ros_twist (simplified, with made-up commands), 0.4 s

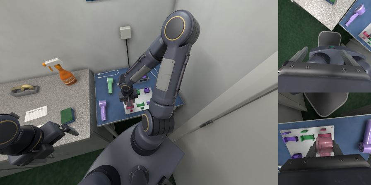R 298 -235 91, 0 0 -100, 51 86 0, 45. L 252 125 308, 0 0 -100, 2 -100 0, 110. Base. Head -45 58. Camera 20 -49 736, 38 -38 -85, -71 -71 0

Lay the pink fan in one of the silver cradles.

right_twist: {linear: {x: 0.001, y: 0.002, z: -0.093}, angular: {x: 0.00, y: 0.00, z: 0.00}}
right_gripper: {position: 0.035}
left_twist: {linear: {x: 0.001, y: 0.000, z: 0.000}, angular: {x: 0.00, y: 0.00, z: 0.00}}
left_gripper: {position: 0.110}
cmd_vel: {linear: {x: 0.000, y: 0.000}, angular: {z: 0.000}}
head: {pan: 0.00, tilt: 0.00}
